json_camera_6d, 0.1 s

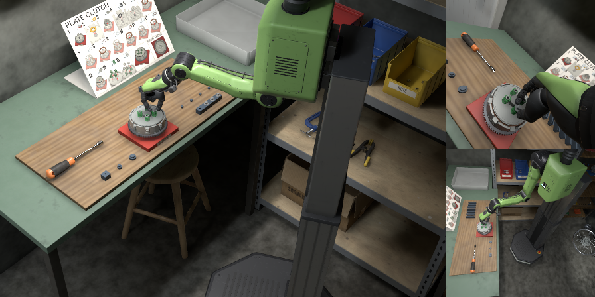R -234 -138 2085, -4 73 69, -93 -27 24, 2, tips 7 35 124, 22 58 125, 6 45 77, -10 40 68. Base. Camera 2317, 4 -73 -69
{"arm": {"position": [-0.234, -0.138, 2.085], "rotation": [-0.357, 0.633, -0.687, -0.933, -0.270, 0.236], "gripper": 0.002, "thumb": [0.007, 0.035, 0.124], "index": [0.022, 0.058, 0.125], "middle": [0.006, 0.045, 0.077], "ring": [-0.010, 0.040, 0.068]}, "base": [0.000, 0.000, 0.000]}

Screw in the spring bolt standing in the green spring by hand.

{"arm": {"position": [-0.234, -0.137, 2.086], "rotation": [-0.358, 0.633, -0.686, -0.933, -0.270, 0.237], "gripper": 0.005, "thumb": [0.007, 0.032, 0.124], "index": [0.024, 0.062, 0.125], "middle": [0.006, 0.045, 0.076], "ring": [-0.010, 0.040, 0.067]}, "base": [0.000, 0.000, 0.000]}
